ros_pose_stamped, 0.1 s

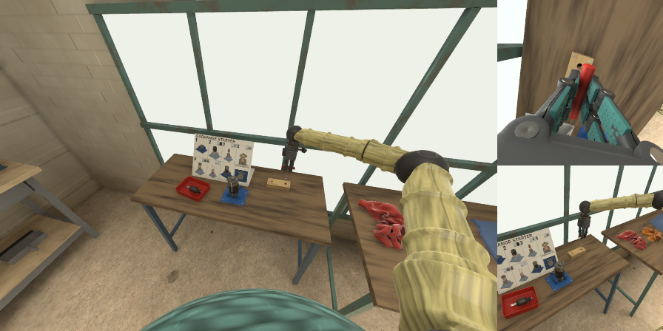R 865 -324 174, 0 0 -100, -95 30 0, 14. Camera 135 -10 830, 76 -8 -64, -10 -99 0
pose: {position: {x: 0.8651, y: -0.3244, z: 0.1741}, orientation: {x: 0.591, y: -0.807, z: 0.003, w: 0.000}}
gripper: {position: 0.0140}

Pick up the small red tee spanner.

pose: {position: {x: 0.8617, y: -0.3074, z: 0.2199}, orientation: {x: 0.638, y: -0.770, z: 0.003, w: 0.003}}
gripper: {position: 0.0000}
